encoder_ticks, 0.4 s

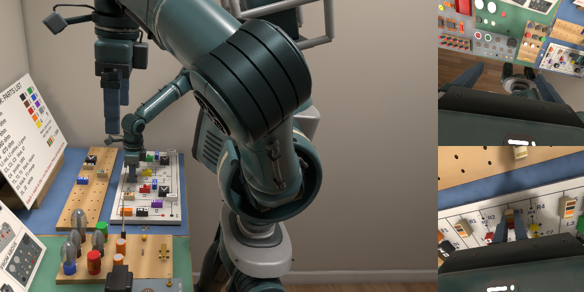R joints 61 76 -93 118 68 -66 46, 335 -341 42, 1 0 -100, 0 -100 0, 15. L joints 153 40 -110 107 -39 100 -117, 314 161 503, 0 0 -100, 0 -100 0, 110. Torso joints 501. Base. Camera 241 694 724, -17 -87 -45, -98 13 13
2745,2913,989,3386,2820,1295,2577,15,3794,2508,797,3266,1605,3187,713,110,501,0,0,2048

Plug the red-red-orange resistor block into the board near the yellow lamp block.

2747,2915,991,3388,2824,1292,2574,30,3793,2508,796,3267,1604,3185,713,110,501,0,0,2048
